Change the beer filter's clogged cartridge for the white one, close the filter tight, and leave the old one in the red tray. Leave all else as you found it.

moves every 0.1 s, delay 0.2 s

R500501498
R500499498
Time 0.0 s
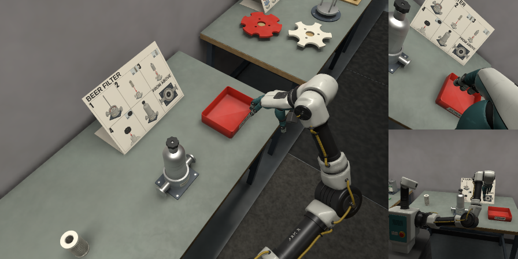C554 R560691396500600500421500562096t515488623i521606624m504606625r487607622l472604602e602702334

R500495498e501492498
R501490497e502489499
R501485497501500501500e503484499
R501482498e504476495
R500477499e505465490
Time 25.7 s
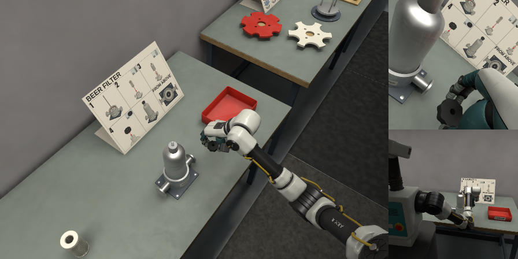C554 R518736401500600499418500557036t515520624i524571625m506572625r490542556l478541551e590721336

R518548505500509500500
R512541503501505500500
R505533501
R501523499501501500500
R500516498
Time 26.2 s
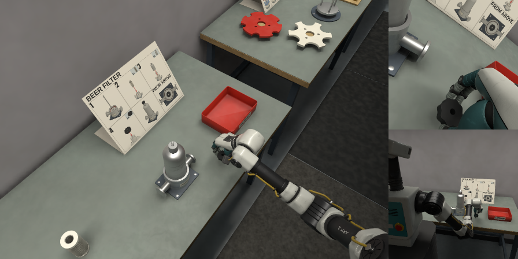C554 R528760405500600500433500574036t515520624i524571625m506572625r490542556l478541551e598727329

R500510498
R500506499
R500503499
hold
hold
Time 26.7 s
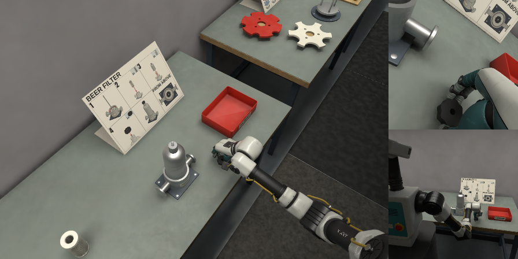C554 R528769405500600500433500574036t515520624i524571625m506572625r490542556l478541551e597729326

Rt501517496i499492498m500492497r500501500
R500499499t500506499i499497499m500497499
R500498499t500499500i500501500m500501500r500499500
R500495499t500497500i500503500m500503500r500499500
R501483499t500496500i500505500m500505500
R500468498t500485500i500517500m500516500r500499502l501498502
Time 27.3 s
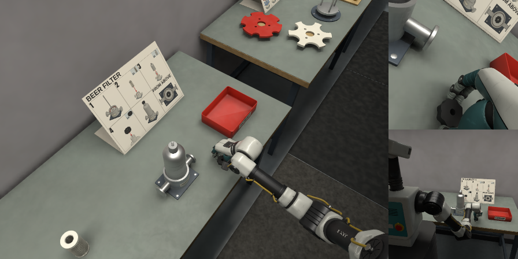C554 R528768405500600500433500574039t515519624i524572625m506573625r490542556l478541551e597729326

R495456497497500503500t500475500i500526500m500525500r500499506l500498505
R490451495494500506500t500477500i500524500m500524500r500499505l500499504
R485450493494500507500l500500503
R480450491494500507500t500496499r500501504l500501503
R477451490493500507500
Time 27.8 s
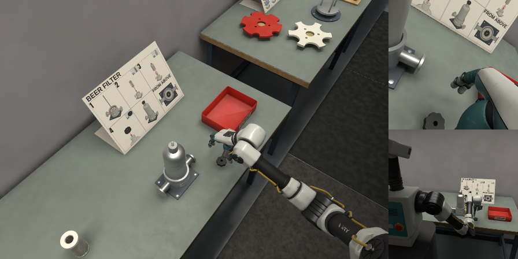C554 R525748403494600495433500575093t515492624i524601625m506600626r490540561l478539555e599725332

R476452490493500507500l500500502
R475454489493500507500r500500502
R474454489493500507500l501500501
R473455488493500508500r500499501l501500501
R472457487493500508500
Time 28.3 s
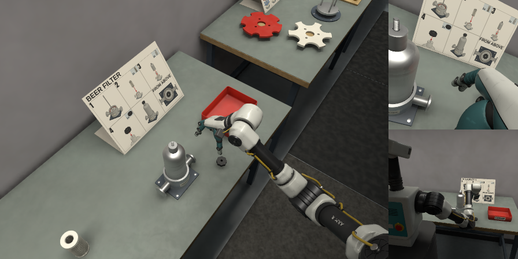C554 R512722398481597483434500575096t515491624i524603625m506603625r490541565l478540558e588718339

R470458487494500507500l500499501
R468459487494500507500
R465463485493500508500
R464473484493500508500
R470500486494500507500
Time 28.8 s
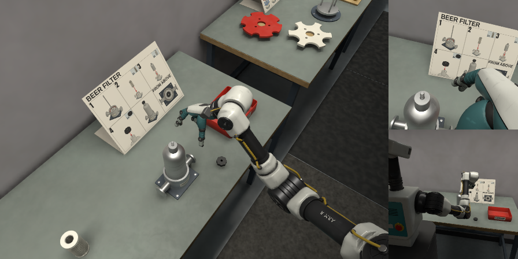C554 R495698391468590471433500575096t515491624i524603625m506603625r490540566l478539560e570708341

R479528489495500506500
R490548494497500504500
R498552498
R501547498
R501538498
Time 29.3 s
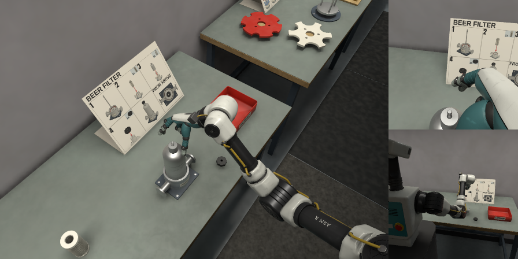C554 R482707386460584463433500574096t515491624i524603625m506603625r490540566l478539560e564710336

R500527498
R500518498
R501509498
R501503499
hold
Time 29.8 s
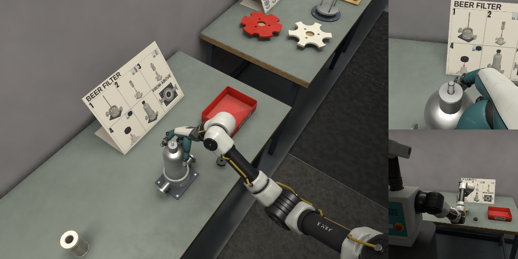C554 R482723386459584464433500574096t515491624i524603625m506603625r490540566l478539560e569718331

hold
Rt500507500i499494500m500494500
Rt500513500i499488500m500488500
Rt500512500i500489500m500488500
Rt500511500i500489500m500488500
Rt500502500i500499500m500500499
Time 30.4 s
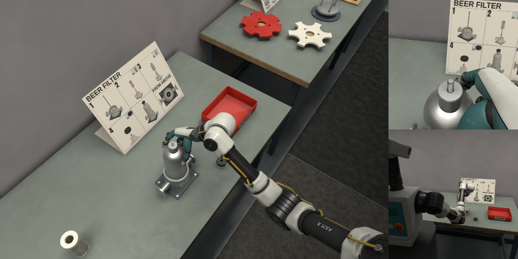C554 R482724386459584464433500575078t515500624i523594626m506595625r490540566l478539560e569718331

Rt500514501i500495501m500495500r500500499l501500499
Rt501527499i499489501m500490499r500500497l501500497
Rt502536496i499483500m499484498
R500497499t502534496r500500497l501500497
R500485499i499483500r500500497l501500497
R500470499m500484498
